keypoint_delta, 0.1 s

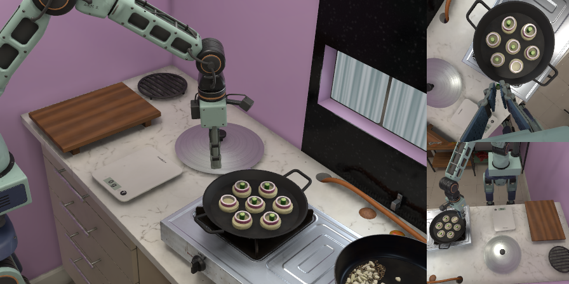R 20 890 1202, 6 100 1, 4 1 -100, 12. Base. Camera 1101, 1 57 82, 100 -2 0

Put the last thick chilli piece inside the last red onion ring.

R521504457504499495501499504 B500500500
